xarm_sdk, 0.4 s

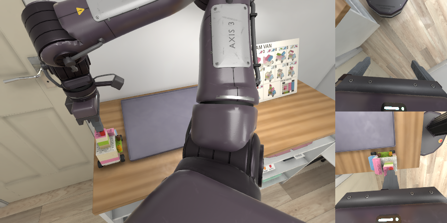R 412 -253 196, 0 0 -100, -70 71 0, 0. L 504 90 139, 0 0 -100, 0 100 0, 110. Base. Head -63 43. Camera 93 -75 545, 33 -65 -69, -89 -45 0
right.set_servo_cartesian([412.3, -252.5, 195.9, -179.9, -0.2, -135.6])
right.set_gripper_position(0)
left.set_servo_cartesian([504.3, 89.7, 139.2, 179.9, -0.2, -180.0])
left.set_gripper_position(850)
base.move(0.0, 0.0, 0.0)
head.move(-62.9, 43.1)

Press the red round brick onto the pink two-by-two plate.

right.set_servo_cartesian([412.0, -252.2, 204.1, -179.8, -0.1, -135.6])
right.set_gripper_position(2)
left.set_servo_cartesian([503.6, 89.7, 139.9, 179.9, -0.2, -180.0])
base.move(-0.1, 0.0, 0.0)
